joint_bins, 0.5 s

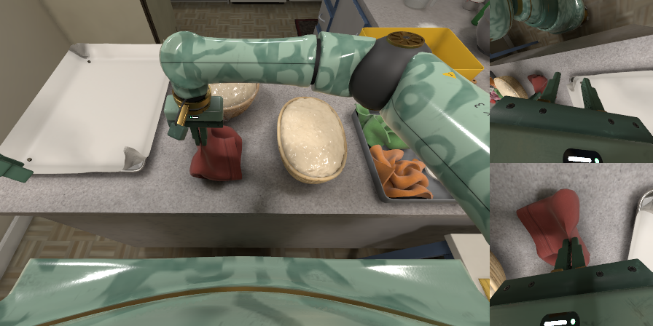R joints 88 -4 -93 78 115 -99 111, 420 108 88, -1 7 -100, -4 100 7, 4. L joints 54 109 -49 131 145 -88 20, 276 372 203, 1 -35 -94, 47 83 -30, 40. Torso joints 380. Base. Head 0 60. Camera 118 1 499, 50 0 -87, 0 -100 0

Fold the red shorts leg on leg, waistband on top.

113 99 119 87 115 133 116 2 128 128 128 128 128 128 128 92 128 128 128 128 128 128
